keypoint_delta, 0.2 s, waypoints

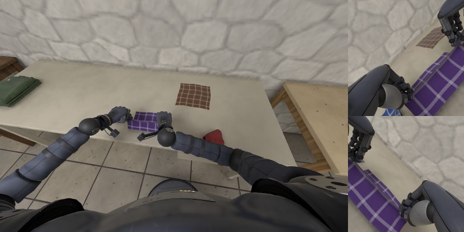R -71 562 350, -6 94 34, -16 -34 93, 0, tips 16 40 124, 22 51 126, 4 48 125, -12 47 122, -28 49 109. L -258 562 378, 15 94 31, -42 34 -84, 0, tips 15 -40 125, 22 -52 126, 4 -50 125, -12 -47 122, -28 -49 109. Base. Head -5 55. Camera 1454, 0 82 57, 100 0 0

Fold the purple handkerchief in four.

R502502524502504488502506489t501511496i499492497m500497499r500500500l500500500 L506502523495504491495506491t501488496i499509497m501502499r500500500 B500500500
